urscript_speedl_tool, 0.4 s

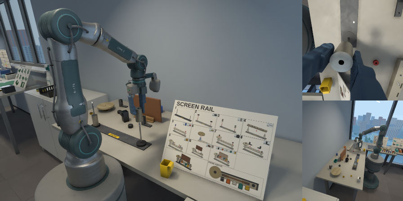R -77 387 939, 0 100 0, 81 0 58, 37. Base. Camera 588, -2 34 94, 100 7 0

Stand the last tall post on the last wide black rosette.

speedl(in_tool([0.003, 0.001, 0.030, 0.00, 0.00, 0.00]), a=5)
rq_move(175)
set_base([0.000, 0.000, 0.000])
